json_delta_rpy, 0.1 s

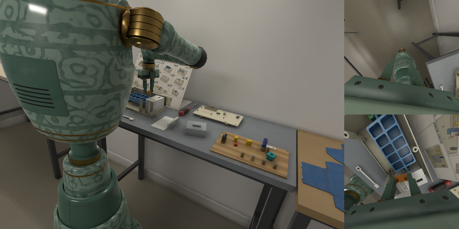R 424 -110 981, -1 -1 -100, 80 -60 0, 31. L 254 387 1023, 0 0 -100, 61 -79 0, 38. Base. Camera -573 -494 1332, 88 21 -42, 26 -96 7

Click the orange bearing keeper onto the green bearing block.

{"right": {"position": {"x": 10.1, "y": 22.2, "z": -1.1}, "rotation": {"roll": -0.1, "pitch": 0.1, "yaw": 2.7}, "grip": 0.00}}
